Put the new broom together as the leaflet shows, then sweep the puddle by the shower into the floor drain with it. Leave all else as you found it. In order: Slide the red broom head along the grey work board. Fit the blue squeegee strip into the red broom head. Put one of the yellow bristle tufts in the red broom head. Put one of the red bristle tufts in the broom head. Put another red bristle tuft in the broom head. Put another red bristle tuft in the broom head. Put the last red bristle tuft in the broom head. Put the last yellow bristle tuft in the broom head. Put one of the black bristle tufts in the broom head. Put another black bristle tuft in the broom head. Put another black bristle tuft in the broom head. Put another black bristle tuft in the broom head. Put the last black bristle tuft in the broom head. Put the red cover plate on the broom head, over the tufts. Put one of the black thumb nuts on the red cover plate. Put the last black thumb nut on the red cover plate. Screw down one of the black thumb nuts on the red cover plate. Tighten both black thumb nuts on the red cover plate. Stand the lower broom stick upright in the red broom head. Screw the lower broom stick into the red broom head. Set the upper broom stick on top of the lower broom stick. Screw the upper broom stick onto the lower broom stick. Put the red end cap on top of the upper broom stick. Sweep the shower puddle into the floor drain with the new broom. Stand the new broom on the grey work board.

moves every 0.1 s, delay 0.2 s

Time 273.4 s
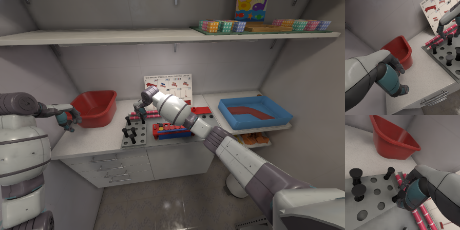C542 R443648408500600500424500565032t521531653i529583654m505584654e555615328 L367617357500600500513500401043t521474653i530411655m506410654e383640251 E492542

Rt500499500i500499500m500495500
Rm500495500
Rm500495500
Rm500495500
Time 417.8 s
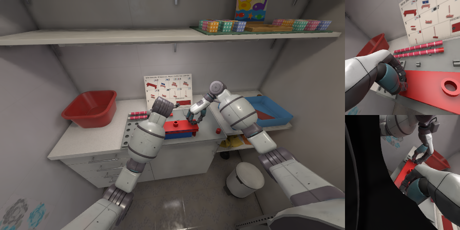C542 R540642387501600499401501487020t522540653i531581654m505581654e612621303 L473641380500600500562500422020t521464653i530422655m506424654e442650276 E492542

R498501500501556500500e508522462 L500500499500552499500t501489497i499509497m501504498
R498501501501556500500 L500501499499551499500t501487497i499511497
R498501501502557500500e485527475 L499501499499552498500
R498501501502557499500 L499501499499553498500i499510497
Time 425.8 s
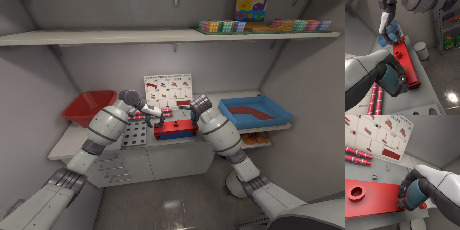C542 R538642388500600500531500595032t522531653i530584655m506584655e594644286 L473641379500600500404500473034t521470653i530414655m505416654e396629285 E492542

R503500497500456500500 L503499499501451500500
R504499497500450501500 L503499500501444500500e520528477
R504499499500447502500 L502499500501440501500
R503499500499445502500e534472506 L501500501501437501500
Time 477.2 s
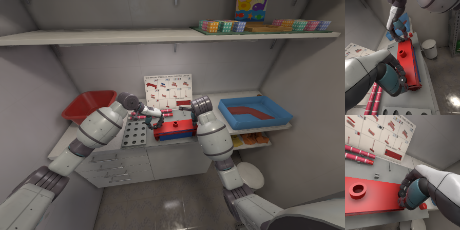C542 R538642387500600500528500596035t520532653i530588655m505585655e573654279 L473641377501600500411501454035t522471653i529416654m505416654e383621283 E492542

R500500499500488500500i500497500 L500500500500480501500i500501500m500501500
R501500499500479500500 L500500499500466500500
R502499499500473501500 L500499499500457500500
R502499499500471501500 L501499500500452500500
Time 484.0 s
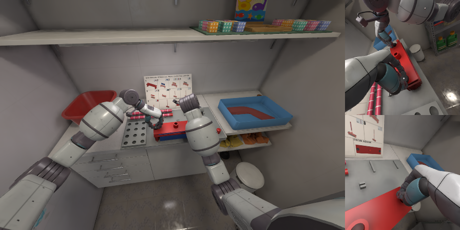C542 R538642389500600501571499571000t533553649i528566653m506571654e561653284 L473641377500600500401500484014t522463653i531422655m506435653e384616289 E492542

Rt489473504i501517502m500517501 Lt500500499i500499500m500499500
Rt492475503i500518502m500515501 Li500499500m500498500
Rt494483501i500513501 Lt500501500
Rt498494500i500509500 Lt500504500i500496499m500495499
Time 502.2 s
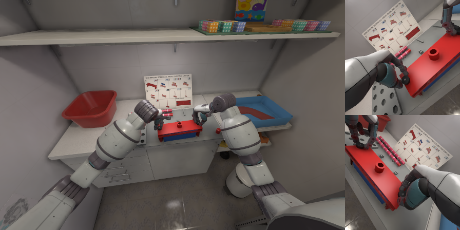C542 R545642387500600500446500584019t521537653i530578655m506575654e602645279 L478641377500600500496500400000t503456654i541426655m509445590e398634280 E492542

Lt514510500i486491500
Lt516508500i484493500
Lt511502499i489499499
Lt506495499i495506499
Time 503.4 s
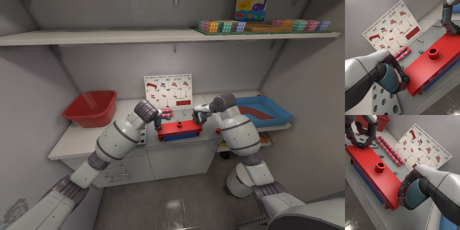C542 R545642387500600500446500584019t521537653i530578655m506575654e602645279 L477641377500600500496500400007t516462653i527423654m509445590e398634280 E492542

Lt498487499i504512498
Lt499488499i502512497
Lt501489499i500511497
Lt495502500i504499500
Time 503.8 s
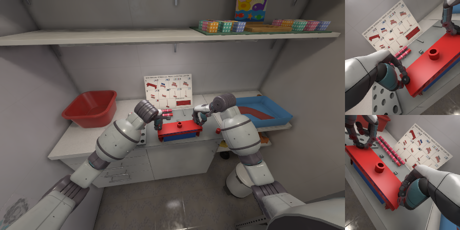C542 R545642387500600500446500584019t521537653i530578655m506575654e602645279 L478641377500600500497500400000t508454653i536427655m509445590e398634280 E492542

Lt494506500i505497500
Lt496508500i503496500
Lt503509500i496493500
Lt511510500i488491500
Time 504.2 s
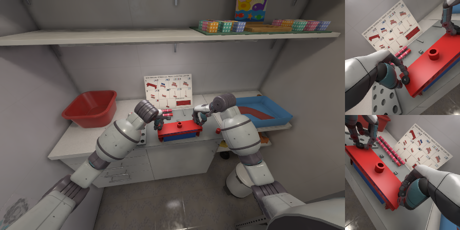C542 R545642387500600500446500584019t521537653i530578655m506575654e602645279 L478641377500600500496500400000t503455653i542426654m509445590e398634280 E492542

Lt516509500i484492500
Lt514505500i487496500
Lt508498500i493503500
Lt504491499i498509499
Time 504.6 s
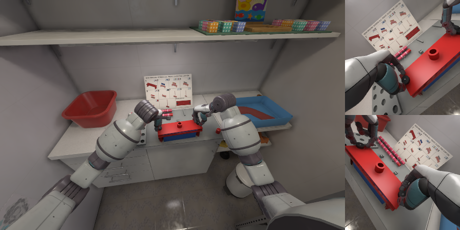C542 R545642387500600500446500584019t521537653i530578655m506575654e602645279 L478641377500600500496500400016t518467653i526416655m509445590e398634280 E492542

Lt503487498i501512498
Lt501488498i502510498
L501500501t499490498i502507498
Lt498489498i503507498
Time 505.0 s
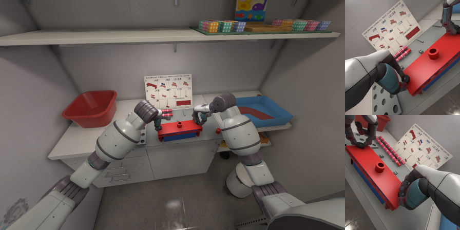C542 R545642387500600500446500584019t521537653i530578655m506575654e602645279 L477641377500600500496500400009t519463653i524423654m509445590e398634280 E492542

Lt498489498i505508498
Lt497488498i506508498
Lt497487498i506510498
Lt497486499i504511498
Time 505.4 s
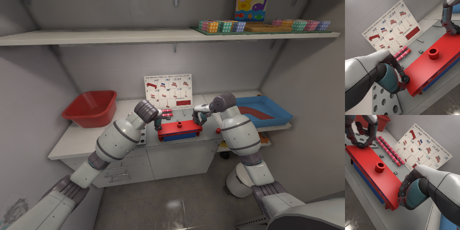C542 R545642387500600500446500584019t521537653i530578655m506575654e602645279 L477641377500600500496500400006t514461653i530423654m509445590e398634280 E492542

Lt499487499i503512497
Lt500489499
Lt496501500i504500500
Lt494505500i505498500
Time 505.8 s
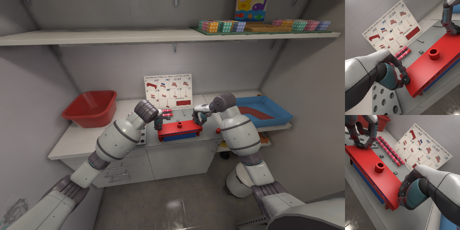C542 R545642387500600500446500584019t521537653i530577655m506575654e602645279 L478641377500600500497500400000t507451653i537428654m509445590e398634280 E492542

Lt495507500i504497500
Lt500508500i499494500
Lt509510500i492491500
Lt515510500i485491500
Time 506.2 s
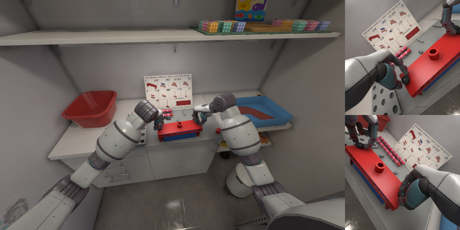C542 R545642387500600500446500584019t521537653i530578655m506575654e602645279 L478641377500600500496500400001t502457653i542425654m509445590e398634280 E492542

Lt516507500i485494500
Lt510501500i490500500
Lt506493499i497507499
Lt503487498i500512498
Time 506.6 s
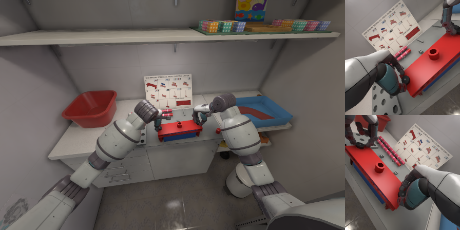C542 R545642387500600500446500584019t521537653i530577655m506575654e602645279 L478641377500600500496500400017t518467653i525415654m509445590e398634280 E492542

Rt503516496 Lt501487498i502512498
Lt500490499
Lt499490498i503507498
Lt498489498i504507498
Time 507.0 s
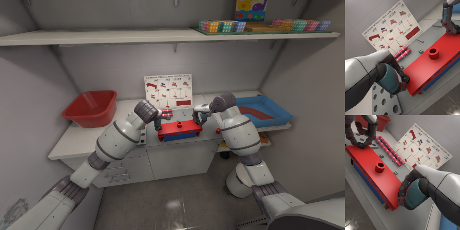C542 R545642387500600500446500584019t521537653i530578655m506575654e602645279 L477641377500600500496500400008t519463653i524423654m509445590e398634280 E492542

Lt497488498i505508498
Lt497487498i506509498
Lt497487499i505511498
Lt498487499i504512498
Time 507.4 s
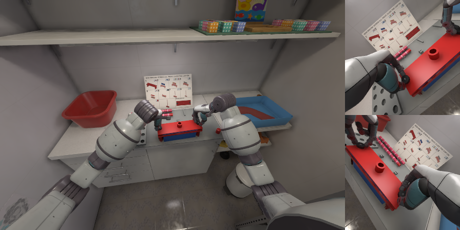C542 R545642387500600500446500584019t521537653i530578655m506575654e602645279 L478641377500600500496500400005t513460653i529423654m509445590e398634280 E492542

Lt500489499
Lt496500500i504502500
Lt495504501i504499500
Lt494505501i505498500
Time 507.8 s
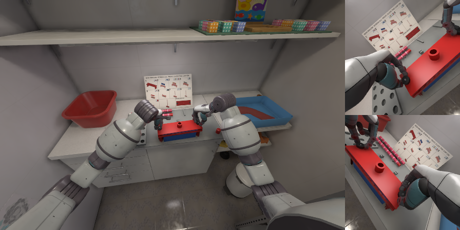C542 R545642387500600500446500584019t521537653i530577655m506575654e602645279 L478641377500600500497500400000t507452653i537427655m509445590e398634280 E492542

Lt498505500i501496500
Lt506508500i495493500
Lt514510500i488491500
Lt517509500i485493500
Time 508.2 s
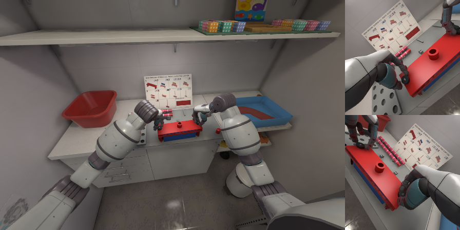C542 R545642387500600500446500584019t521537653i530578655m506575654e602645279 L478641377500600500496500400005t504459653i540422655m509445590e398634280 E492542

Lt512504499i488498499
Lt507496499i494504499
Lt503489498i498510498
Lt503487498i501512498
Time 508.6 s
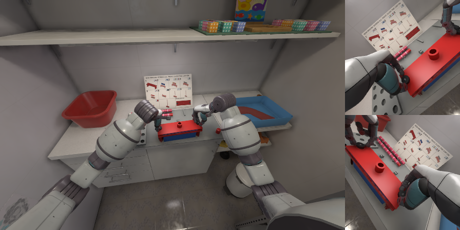C542 R545642387500600500446500584019t521537653i530578655m506575654e602645279 L478641377500600500496500400016t520467653i524417654m509445590e398634280 E492542

Lt500489498
Lt499490498i503508498
Lt498489498i504508498
Lt496488498i505508498
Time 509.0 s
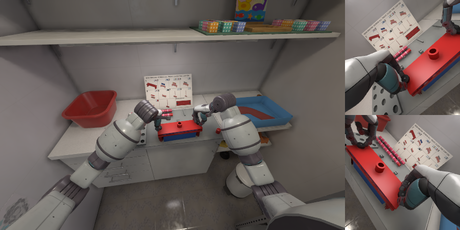C542 R545642387500600500446500584019t522537653i530578655m506575654e602645279 L477641377500600500496500400009t519463653i524422654m509445590e398634280 E492542

Lt496487498i505509498
Lt497487498i506511498
Lt498487499i505512498
Lt499488499i503512497
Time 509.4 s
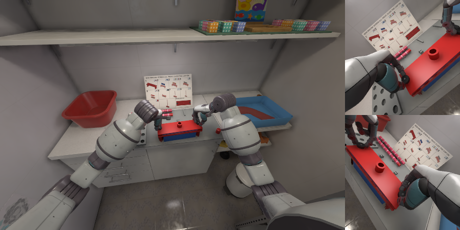C542 R545642387500600500446500584019t522537653i530578655m506575654e602645279 L478641377500600500496500400004t512458653i531423654m509445590e398634280 E492542

Li500511497
Lt496502500i504501500
Lt494506501i505498500
L500501499t495507501i503497500
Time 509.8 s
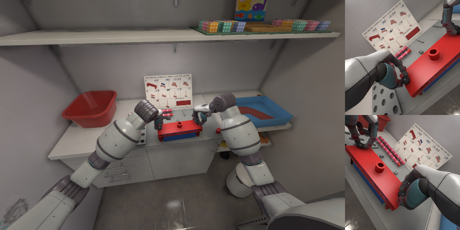C542 R545642387500600500446500584019t522537653i530577655m506575654e602645279 L478641377500600500497500400000t507451652i538427654m509445590e398634280 E492542

Lt502508500i498494500
Lt511509500i490491500
Lt516509500i485491500
Lt515506500i486495500
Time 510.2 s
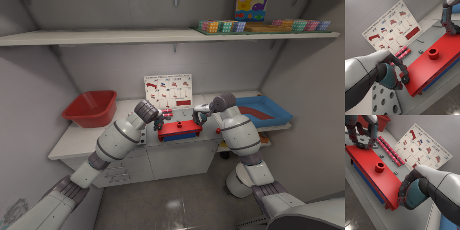C542 R545642387500600500446500584019t522537653i530578655m506575654e602645279 L478641377500600500496500400006t504460654i540422655m509445590e398634280 E492542

Lt509499499i492502499
Lt504492499i497509499
Lt502487498i500512498
Lt500488497i501510498
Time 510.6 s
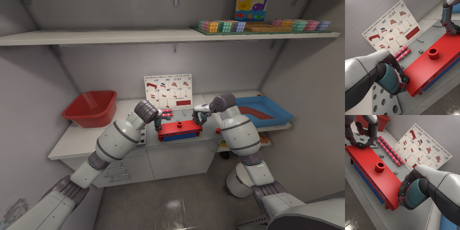C542 R545642387500600500446500584019t522537653i530578655m506575654e602645279 L478641377500600500496500400013t520465653i524419654m509445590e398634280 E492542

Li502508498
Lt498490497i503508498
Lt497489498i505508498
Lt496488498i506509498
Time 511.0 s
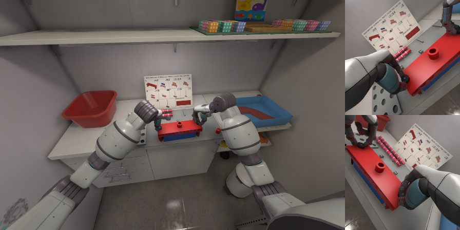C542 R545642387500600500446500584019t522537653i530578655m506575654e602645279 L477642377500600500496500400009t519463653i524422654m509445590e398634280 E492542

Lt496487499i506510498
Lt497487499i505512498
Lt499488499i504512498
Lt500489499i501512497
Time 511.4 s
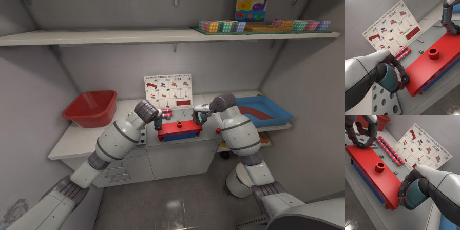C542 R545642387500600500446500584019t522537653i530577655m506575654e602645279 L477641377500600500497500400002t511457653i533424654m509445590e398634280 E492542

Lt496500501i503502500
Lt494504501i504498500
Lt495506500i505497500
Lt499506500i500495500
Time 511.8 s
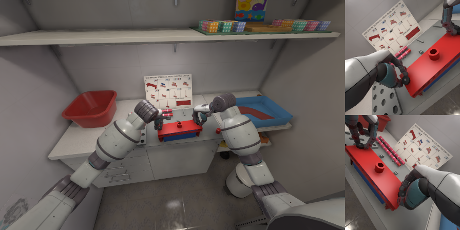C542 R545642387500600500446500584019t521537653i530577655m506575654e602645279 L478641377500600500496500400000t504454654i540427655m509445589e398634280 E492542

Lt507508500i493492500
Lt514510500i486491500
Lt517508500i485493500
Lt512503499i490499499
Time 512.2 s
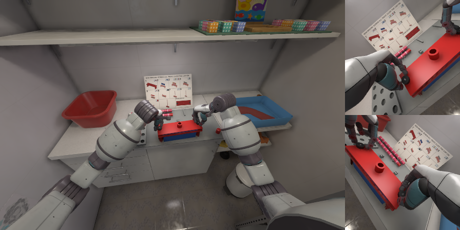C542 R545642387500600500446500584019t521537653i530577655m506575654e602645279 L478641377500600500496500400011t510463654i534418655m509445590e398634280 E492542

Lt506495499i495506499
Lt503488498i499511498
Lt503487498i501511499
Lt500489498i502508499
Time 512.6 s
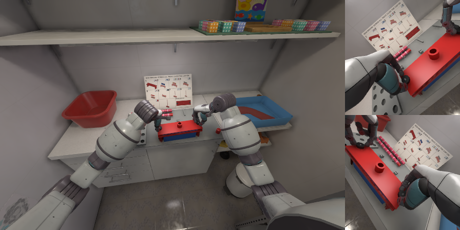C542 R545642387500600500446500584019t521537653i530578655m506575654e602645279 L478641377500600500496500400013t520466653i524420654m509445590e398634280 E492542

Lt499490498i503507498
Lt497489498i504508498
Lt496488498i505508498
Lt496487498i505509498
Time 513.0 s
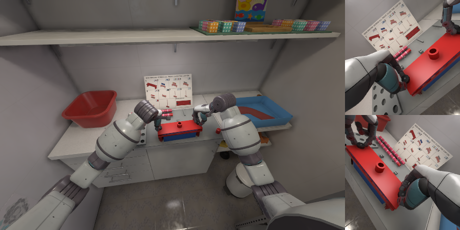C542 R545642387500600500446500584019t522537653i530578655m506575654e602645279 L477641377500600500496500400008t518463653i525423654m509445590e398634280 E492542

Lt497487498i505511497
Lt498487499i504512498
Lt500488499i503512498
Lt501490499
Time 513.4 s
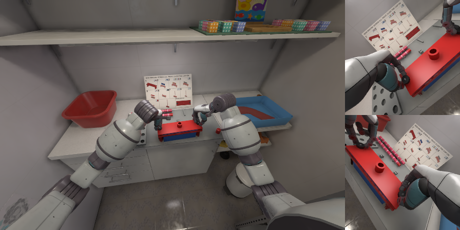C542 R545642387500600500446500584019t521537653i530577655m506575654e602645279 L478641377500600500497500400001t510456653i534425654m509445590e398634280 E492542

Lt495503500i504500499
Lt494506500i505498499
Lt496508501i503496500
Lt503509500i496493500
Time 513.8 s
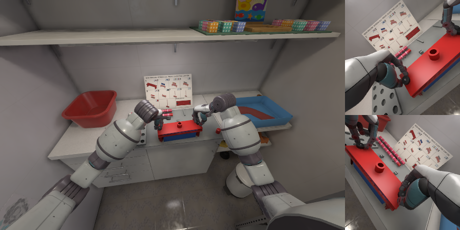C542 R545642387500600500446500584019t521537653i530578655m506575654e602645279 L478641377500600500497500400000t504454653i541426654m509445590e398634280 E492542

Lt512510500i489491500
Lt516509500i484492500
Lt514505500i487496500
Lt508498499i493503499
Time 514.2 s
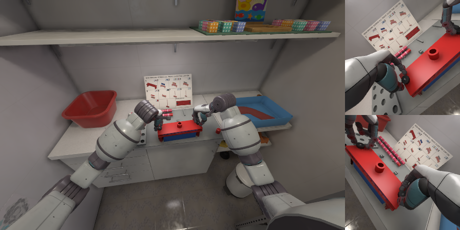C542 R545642387500600500446500584019t521537653i530578655m506575654e602645279 L478641377500600500496500400014t514465653i531417654m509445590e398634280 E492542

Lt504491499i498509499
Lt503487498i501512498
Lt500488498i501510499
L501500501t499490498i502507499
